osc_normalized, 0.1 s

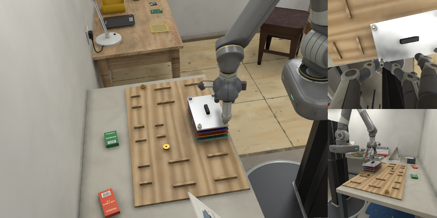R 400 91 132, -1 0 -100, -9 -100 0, 10, tips 0 -20 176, 30 95 176, 0 14 178, -30 95 176. Base. Camera 560 1025 966, 6 -76 -65, -100 -2 -7

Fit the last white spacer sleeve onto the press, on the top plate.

[0.001, 0.001, -0.015, 0.000, 0.000, 0.000, 1.00, 0.000, 0.000, 0.000, 0.000, 0.000, 0.000, 0.000, 0.000, 0.000, 0.000, 0.000, 0.000, 0.000, 0.000, 0.000]
